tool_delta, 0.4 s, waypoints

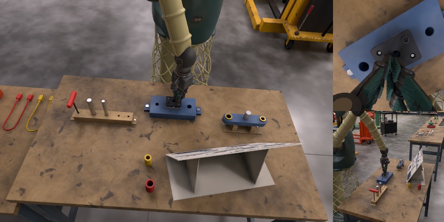R 105 796 706, 0 100 0, -66 0 75, 6. Camera 1744, 4 79 61, 100 -6 0

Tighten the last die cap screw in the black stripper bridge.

R499498502501500503527
